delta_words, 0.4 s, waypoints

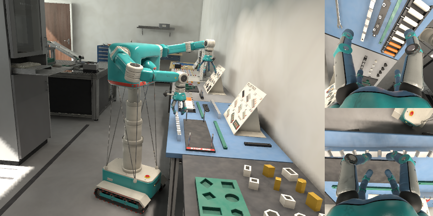R 126 454 1536, 0 100 -1, 71 1 70, 47, tips 0 -30 123, 30 0 123, 0 30 123, -30 0 123. L 375 263 2108, 0 100 0, -41 0 -91, 126, tips 0 73 123, 73 0 123, 0 -73 123, -73 0 123. Base. Camera 559, 2 27 96, 100 -6 0

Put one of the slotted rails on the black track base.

R down 70 away 2 tipaway 1 open 1t500500500i501500500m500501500r499500500
